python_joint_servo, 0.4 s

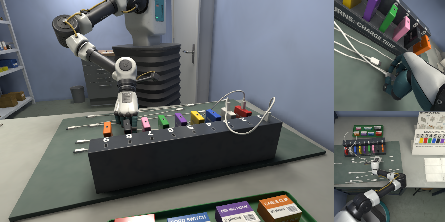R joints -38 63 105 10 -53 93, 299 -546 22, 0 0 -100, 61 -79 0, 4, tips 18 33 107, 19 59 108, 6 45 63, -10 42 57, -22 41 52. Torso joints 435. Base. Camera 713 -992 347, -49 78 -39, 85 52 -2
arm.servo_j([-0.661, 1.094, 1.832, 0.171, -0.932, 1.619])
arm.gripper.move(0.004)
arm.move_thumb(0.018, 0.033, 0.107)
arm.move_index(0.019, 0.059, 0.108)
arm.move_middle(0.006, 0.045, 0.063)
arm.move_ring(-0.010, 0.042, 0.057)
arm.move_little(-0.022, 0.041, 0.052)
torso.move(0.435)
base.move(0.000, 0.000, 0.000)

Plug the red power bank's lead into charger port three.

arm.servo_j([-0.650, 1.072, 1.856, 0.160, -0.963, 1.606])
arm.gripper.move(0.000)
arm.move_thumb(0.018, 0.040, 0.103)
arm.move_index(0.020, 0.051, 0.104)
arm.move_middle(0.006, 0.044, 0.064)
arm.move_ring(-0.010, 0.044, 0.056)
arm.move_little(-0.022, 0.042, 0.051)
